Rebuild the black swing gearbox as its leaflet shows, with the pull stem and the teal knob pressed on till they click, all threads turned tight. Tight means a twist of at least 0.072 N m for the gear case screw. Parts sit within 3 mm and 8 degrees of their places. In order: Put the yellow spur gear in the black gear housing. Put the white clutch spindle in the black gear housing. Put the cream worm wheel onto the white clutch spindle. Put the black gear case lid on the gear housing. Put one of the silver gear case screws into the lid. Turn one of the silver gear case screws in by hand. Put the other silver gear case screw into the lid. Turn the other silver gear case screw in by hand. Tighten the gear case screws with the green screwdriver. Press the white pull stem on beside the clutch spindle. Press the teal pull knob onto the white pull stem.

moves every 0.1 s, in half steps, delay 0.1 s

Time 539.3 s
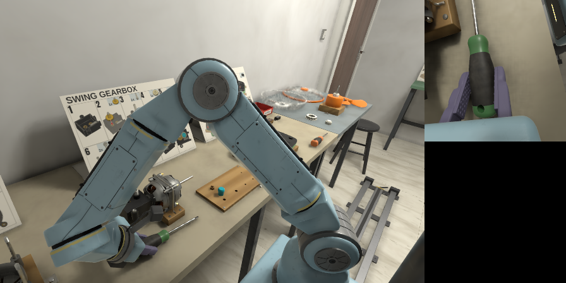C528 R478628343550574546568500427032e503533349

hold
hold
R502500499500500500510
hold
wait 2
R499496498
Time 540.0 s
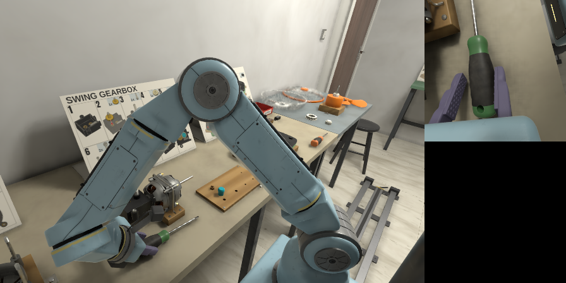C528 R479628343550574546568500427042e503533349

R496484495
R497464492
R498436494500504500500
R507416502498514501500
R530414520495532506500
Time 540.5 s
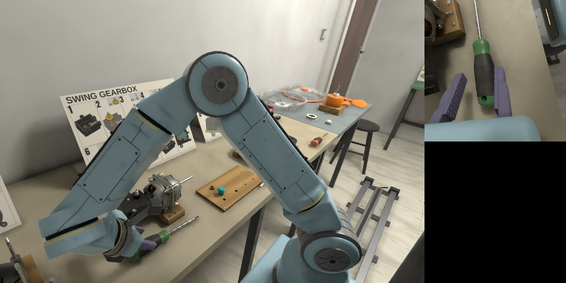C528 R478617342550574545566500425042e510527348

R550424538493548510500
R559448543494560512500
R558472542495566514500
R561484545496570515500
R558492544497570517500
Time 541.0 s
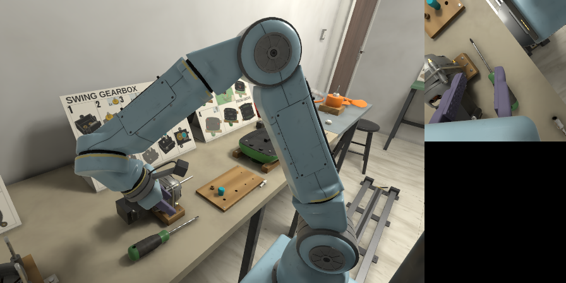C528 R492602352556582512520500402042e533514355

R554498542500568517500
R556500546502570516500
R554504547506568515500
R553508548508568514500
R553510548508568514500
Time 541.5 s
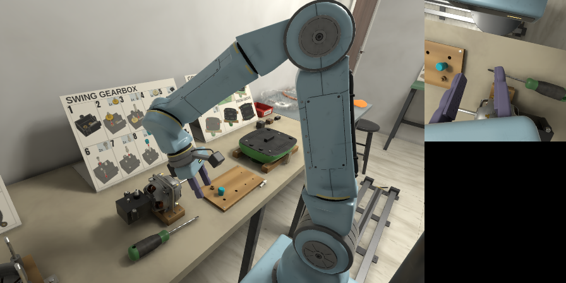C528 R506602364541589483461500408042e548509355

R552512551510568513500
R551512549513566510500
R554514550516568508500
R555516551516570508500
R552518551516568505500
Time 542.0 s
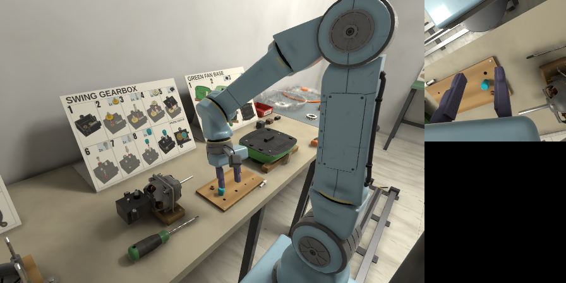C528 R520605378515595474413500451042e562506351

R551520552517566503500
R554520552517568500500
R555522554517568500500
R558524554518568497500
R560528555515568494500
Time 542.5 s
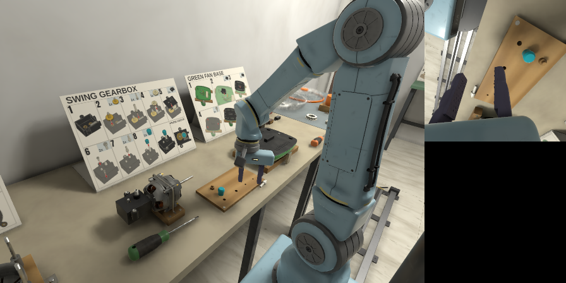C528 R536612394497599487402500521042e568505350

R564532560515564494500
R567536560512552493500
R562538554508538494500
R543534538504520495500
R525526524
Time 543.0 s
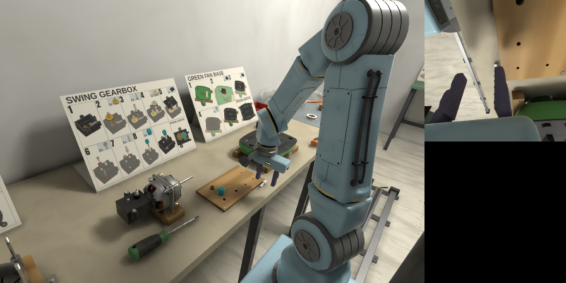C528 R553621410499600499424500565042e565507362

R509512508
hold
hold
R500500500
R500500500500500500460
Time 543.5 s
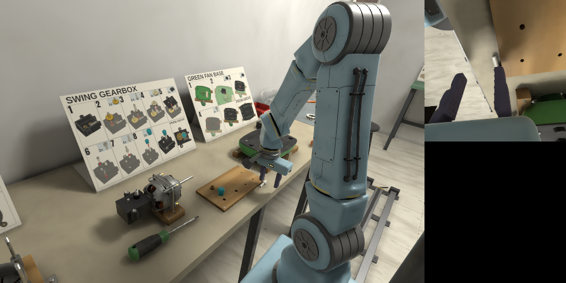C528 R555624412500600499425500566042e564508364

R500500500500500500460
R500500500500500500460
hold
hold
hold
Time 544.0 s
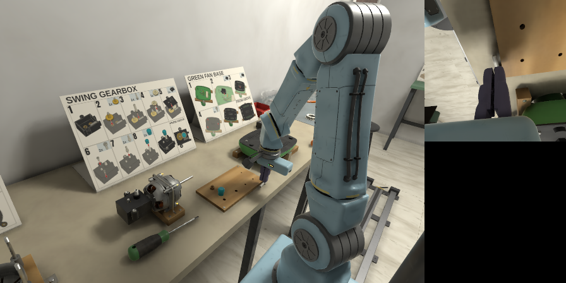C528 R555624412500600499425500566000e564508364

R498502501
R498506501
R498510501501500502500
R500510500
R500510500
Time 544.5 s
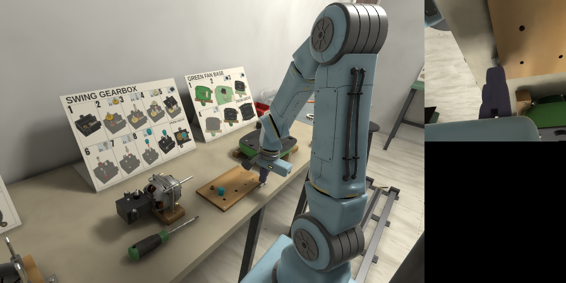C528 R555626412499600500425499566000e564508366

R501510502
R502508503
R504506505
R506502508
R509500508
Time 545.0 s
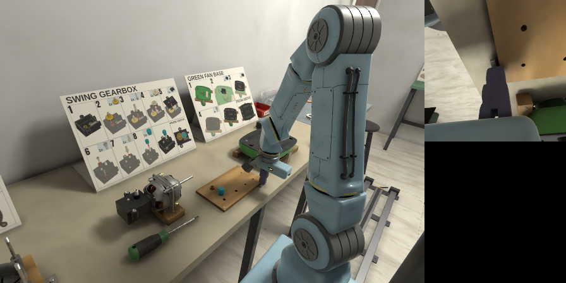C528 R556627413499600500425499566000e563509368

R508500507
R506500508
R509500508
R509500508
R508500507
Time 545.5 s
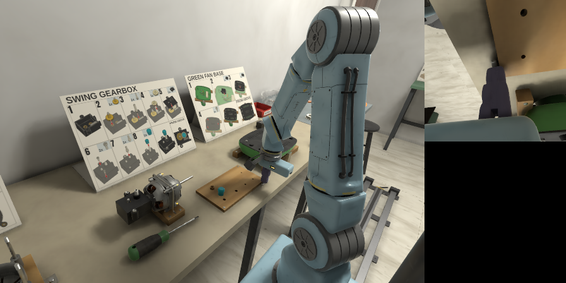C528 R558627415499600500425499566000e564510370

R508500507
R509500508
R507500510
R506500508
R508500507
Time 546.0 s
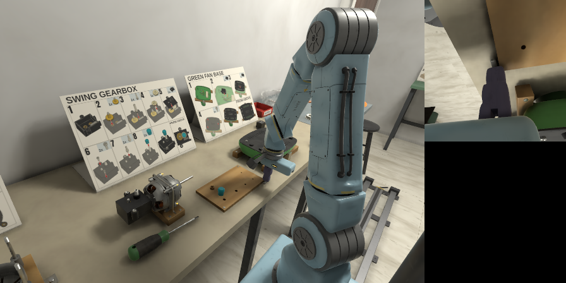C528 R560627417499600500425499566000e564510371

R509500508
R509500508
R508500507
R508500507
R507500510
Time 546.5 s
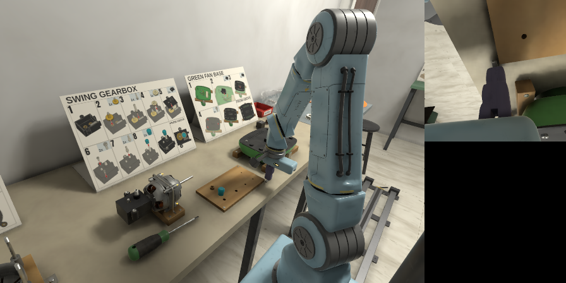C528 R562627420499600500425499566000e565510372

R507500510
R506498505
R501494502503500498500
R497492500506500495500
R493492498510498490500
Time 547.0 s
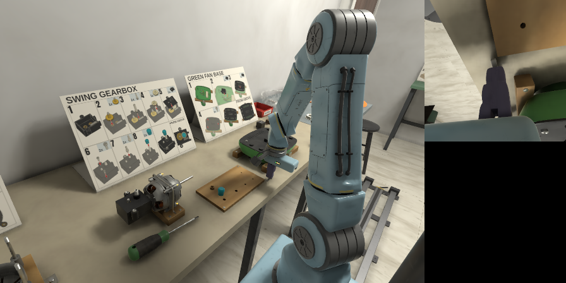C528 R563626421501600502425499566000e564510372

R494494499513498488500
R494494499513498488500
R496494501515498486500
R494494502515498486500
R496494501513498490500
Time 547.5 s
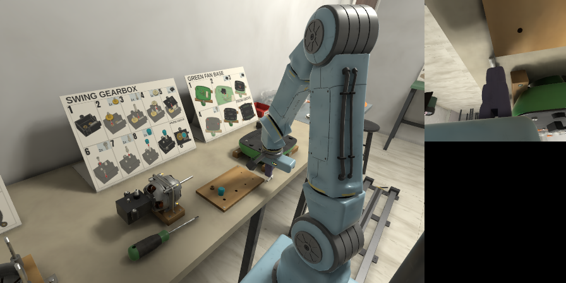C528 R562625421511598514424499565000e561509367

R497496500506500495500
hold
hold
hold
R500500500500500500516
hold
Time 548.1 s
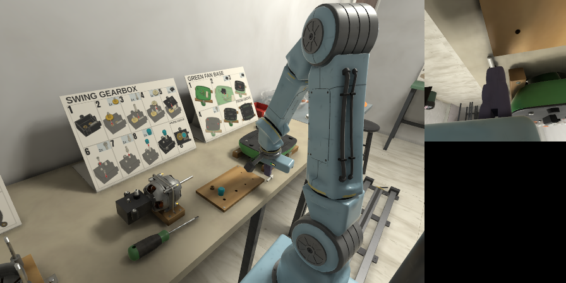C528 R561624421515597518424499565000e559509364

R500502500502500499500
R501506502505502494500
R501508502508504491500
R501510502507502492500e482504506
R503510500505502494500e483504507
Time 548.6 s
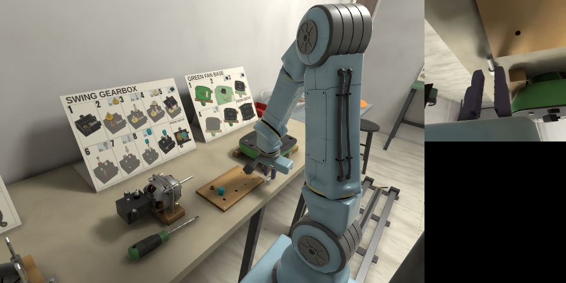C528 R561626421519596522425500566016e556509365

R501510502506502495500e482506506
R501510502e482506506
R504510502502500499500e484506509
R503510500e487506510
R503510500e490506510
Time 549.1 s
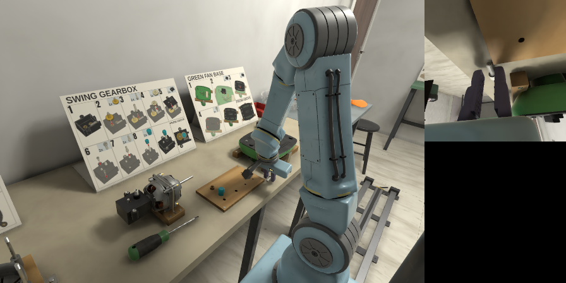C528 R562628422522594526425500566016e552511367

R501508502e492504509
R501504502e496502505
R500500500
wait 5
R500500500500500500484
hold
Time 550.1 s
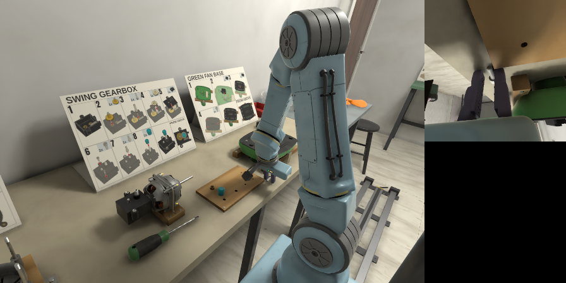C528 R562630422522594526425500566016e550511368

R502500499
hold
hold
hold
hold
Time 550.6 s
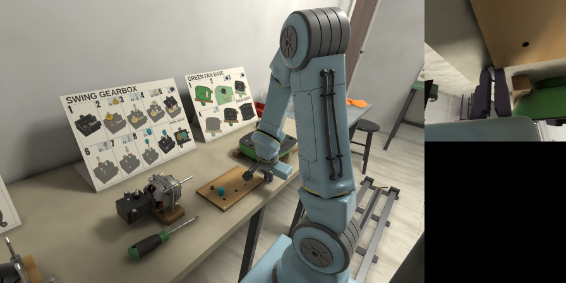C528 R563630422522594526425500566005e550511368

hold
R500498500
R497488500
R493474498
R470460487495498504500
R444452474490496507500
R425452466481492514500
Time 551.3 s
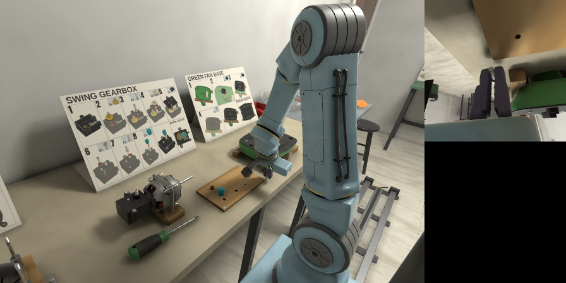C528 R558623420520595524425500566005e558508360

R413456460472486523500
R408460456464482529500
R398460449455478533500
R391460446448476534500
R390460445445476533500
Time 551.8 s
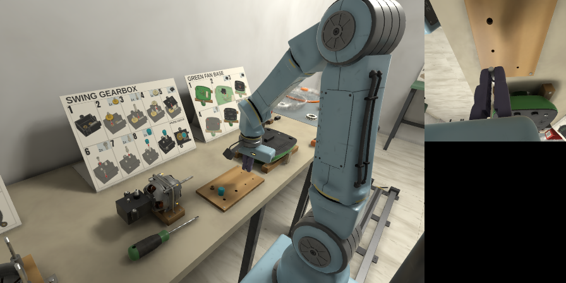C528 R536612408499600498416500555005e563506355

R390460445445476530500
R392462445444476529500
R394464444442478526500
R395466446442478523500
R396468447443478520500
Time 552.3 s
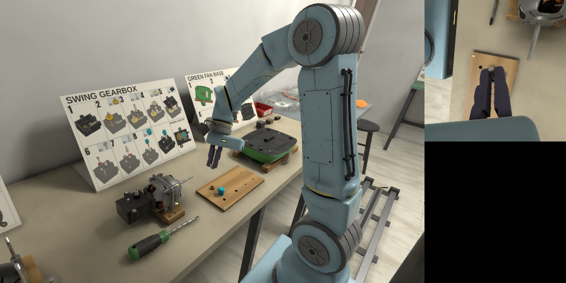C528 R504599391480579442406500533005e549512368

R395468446440476517500
R395472446441478514500
R394476447441478511500
R397486452449482508500
R404500454462488506500
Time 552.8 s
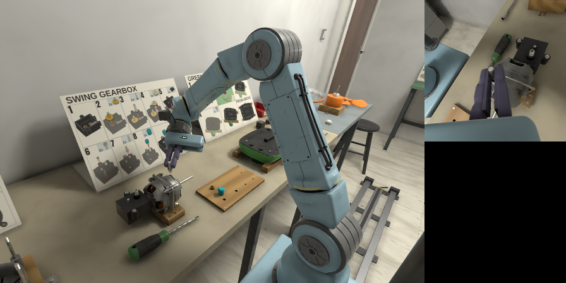C528 R476591376490536407401500511005e530526385

R423514463475492503500
R452528478488496501500
R478528491
R492516496
R499504498500500500500
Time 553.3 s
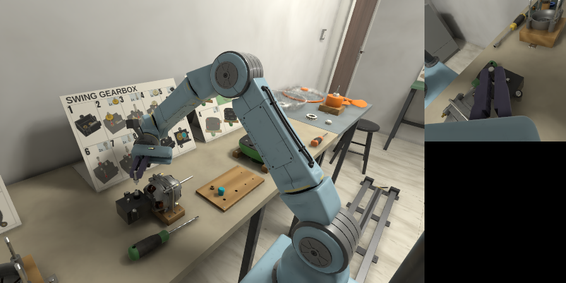C528 R461595369494521402400500506005e520534388

hold
hold
R500502500
R500504497501500502500
R502508496
R502508496
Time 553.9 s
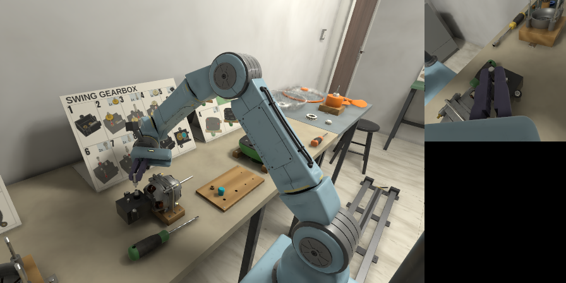C528 R461596369494521402400499506005e520534388

R500510497
R500510500
R500508500
R500508500
R500510500
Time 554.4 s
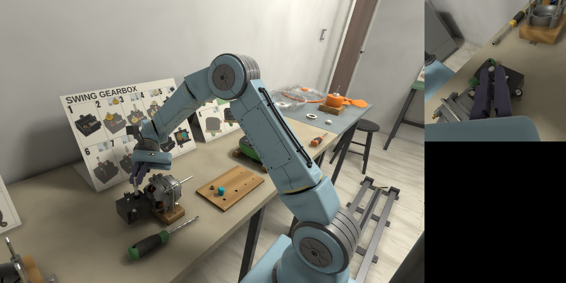C528 R462599368494521402400499506005e519535389

R500510500e492504496
R500506500
R500504500
hold
R500500500
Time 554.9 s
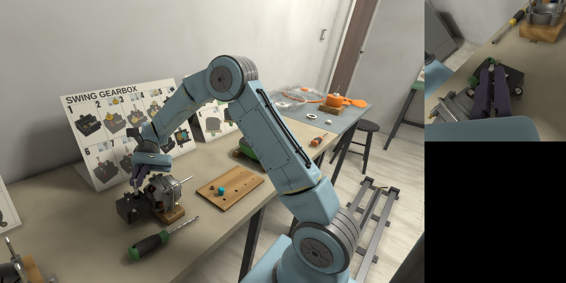C528 R462600368494521402400499506005e518536388

hold
hold
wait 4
R500502500
R500506500
hold
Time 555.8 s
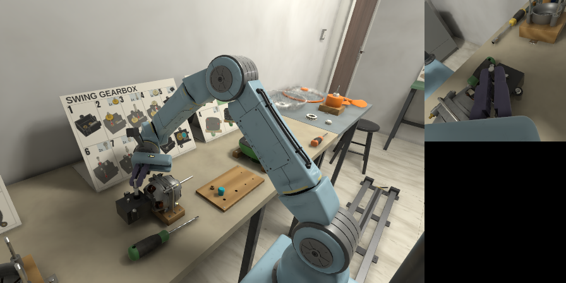C528 R461600368494521402400499506005e518536388

R500508500
R500512500
hold
R501514502
R500516500
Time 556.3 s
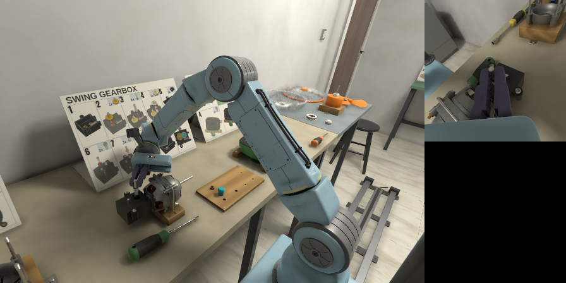C528 R462600368494520402400499506005e517537389

R500518500
R500502500
R500500500503500500500
hold
hold
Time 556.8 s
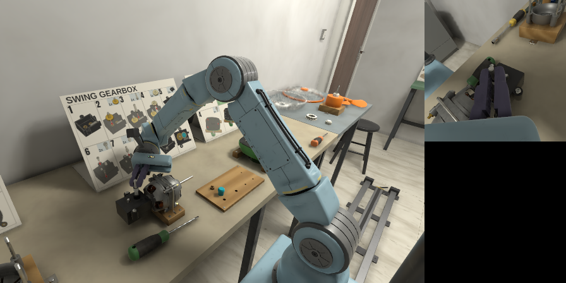C528 R461600368494520402400499506005e518536389

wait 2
R500500500502500499500
R500498500
hold
R500496500
R500496500
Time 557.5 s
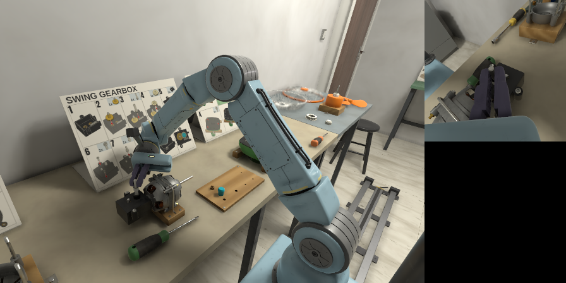C528 R461600368494521402400499506005e518536388

R500496500
hold
hold
R500498500500500500522
R501500502
R501494512502500499500
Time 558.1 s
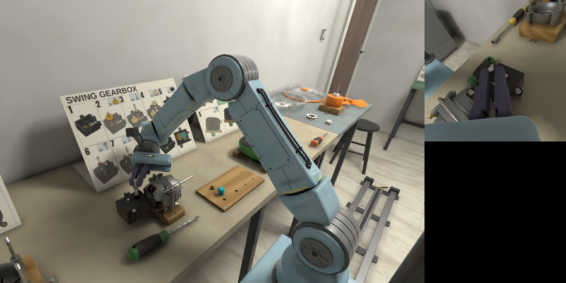C528 R461600368494522403400499506009e518536388

R502486523
R521478539503504500500
R547476550509512498500
R571488552522530496500
R586510546532546493500
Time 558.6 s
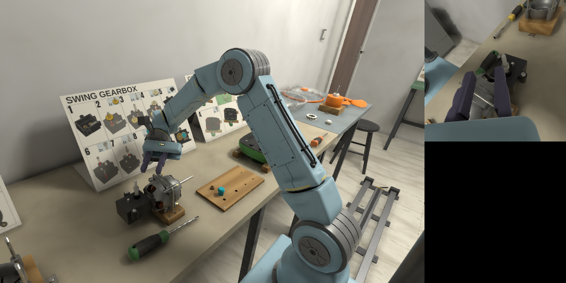C528 R471595379483531406402500518028e528528387

R593522541536554488500
R593528541536556485500
R591532539536556481500
R594536540534558475500
R595538537530556470500
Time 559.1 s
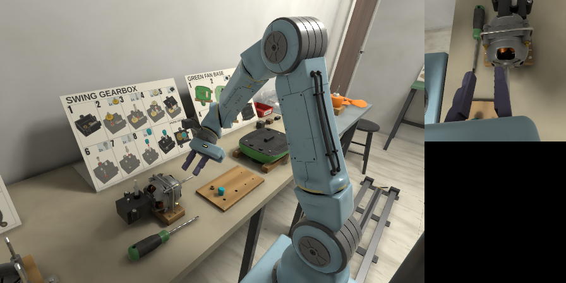C528 R494602390450560437421499561028e544515373

R597544537528556467500
R592548534523550471500
R583552528517540475500
R555548517510524483500
R526540508503510490500
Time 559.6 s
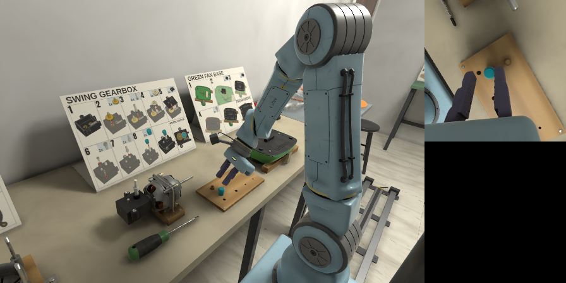C528 R519617399448583478458498591028e556509364

R510522503
hold
hold
hold
R493508498500502500500
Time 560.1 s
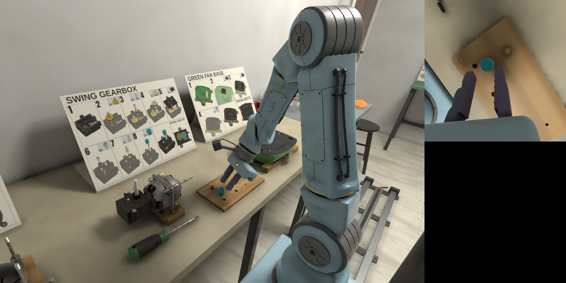C528 R520619400450584478459499591028e554510366

R488516494
R487520492
R488518494
R489516496
R495510496
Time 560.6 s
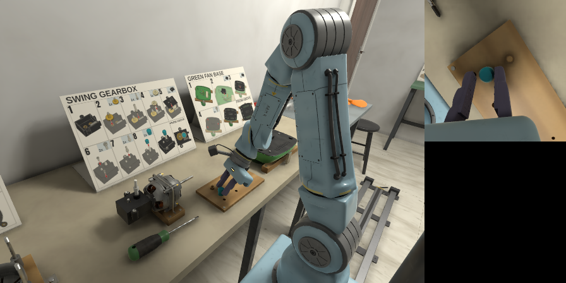C528 R517624398449584479459499591028e551511368

R498504497
R499502498
hold
hold
R500500500500500500472
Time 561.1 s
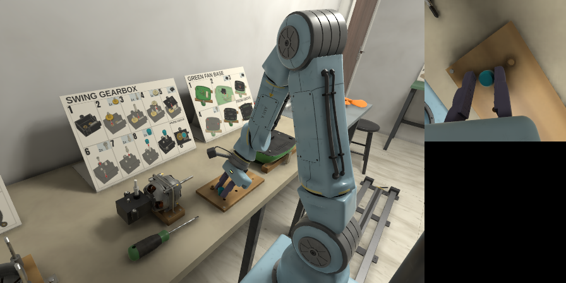C528 R516625398449584479459499591028e550512369

hold
hold
R500498500
R500484500
R496468498
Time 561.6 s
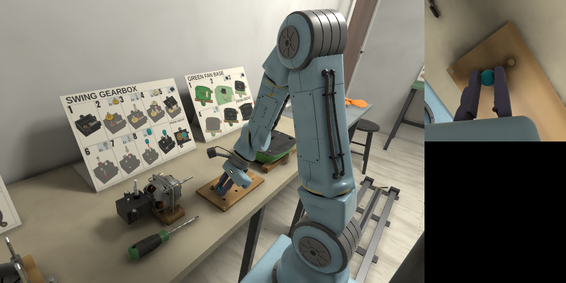C528 R516624398449584478459499591019e550512369

R480448490500504500500
R461432484500508500500
R441430474500514500500
R427438469500522500500
R419444465501526502500
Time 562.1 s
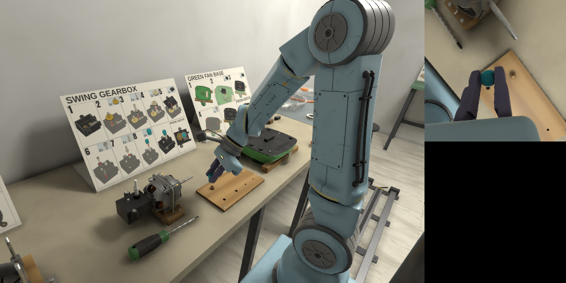C528 R506608393448584483467499595019e559507355

R418448463501526502500
R415452463500526500500
R419458465500526500500
R422464465500524500500
R426468468498524501500
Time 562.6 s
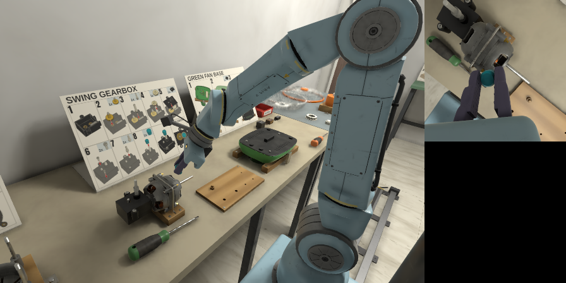C528 R484595382446584496491499600019e565505346

R425472469500522503500
R422480465501520502500
R422488465500518500500
R445504476
R469514485500504500500
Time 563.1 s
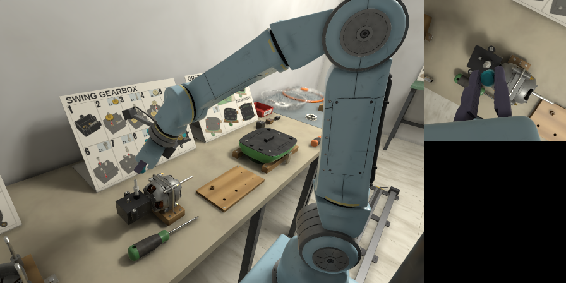C528 R463590373446584506510500600019e556506345

R487512492
hold
hold
hold
R500502500
R502506499
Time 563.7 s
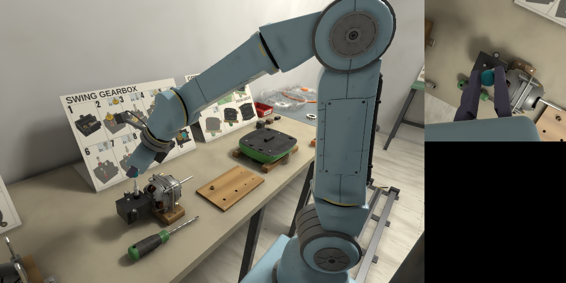C528 R461592372446584506510499599019e554507345

R502510499497500500500
R502510499
R500510500500500500500
R500510500
R500510500
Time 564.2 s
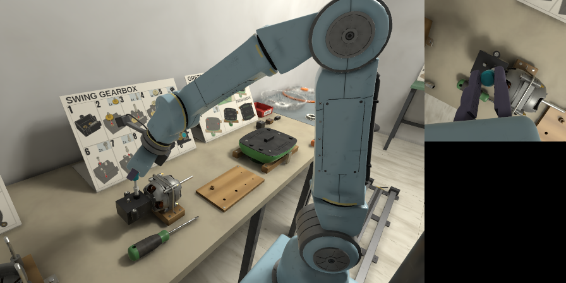C528 R461594371446584505510500599019e553507346

R501510502
R501510502
R500510500
R500510500
hold
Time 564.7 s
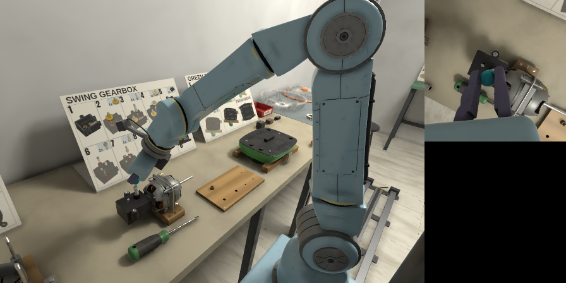C528 R461597372446584506510500599019e551507347

R500500500
hold
hold
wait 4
R500502500
R502504499
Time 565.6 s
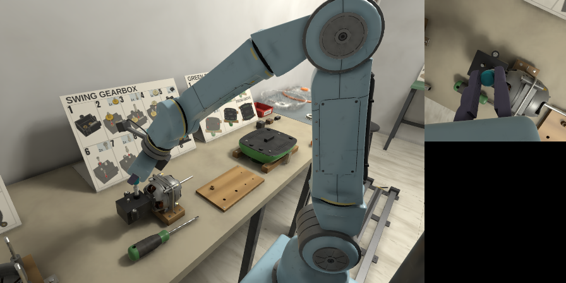C528 R461597372446584505510500599019e551507347

R502506499
R500508500
R500510500
R500512500
R500514500
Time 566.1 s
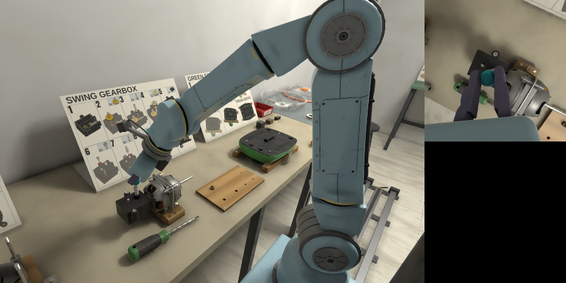C528 R461597371446584505510500599019e551507347

R500516500
R498516501
R498518501
R498520501
hold
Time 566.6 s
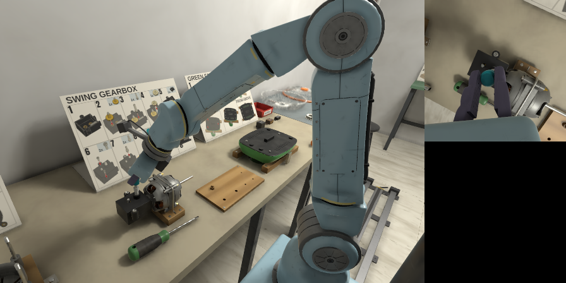C528 R461597371445583505510501599019e551507347

hold
R500510500500500497500
R502500499500500500500
R500498500
R498496501
R498494501
